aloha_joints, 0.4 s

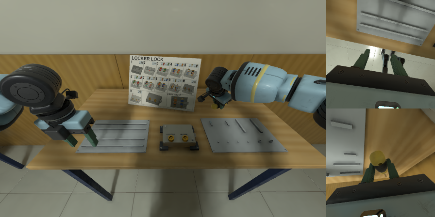R joints 129 29 -110 72 72 -83 -72, 682 -306 72, 29 -43 -86, 88 47 7, 33. L joints 127 60 -85 125 100 -97 66, 411 261 125, 0 0 -100, 0 -100 0, 60. Torso joints 379. Base. Head 0 40. Camera 210 0 441, 77 0 -64, 0 -100 0
[2.218, 1.049, -1.486, 2.178, 1.749, -1.699, 1.144, 0.54, 2.258, 0.506, -1.923, 1.254, 1.264, -1.454, -1.254, 0.30, 0.379, 0.000, 0.000, 0.000, 0.001, 0.699]

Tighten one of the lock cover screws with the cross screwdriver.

[2.218, 1.050, -1.486, 2.178, 1.749, -1.699, 1.144, 0.54, 2.308, 0.566, -1.797, 1.301, 1.464, -1.544, -1.325, 0.00, 0.379, 0.000, 0.000, 0.000, 0.002, 0.699]
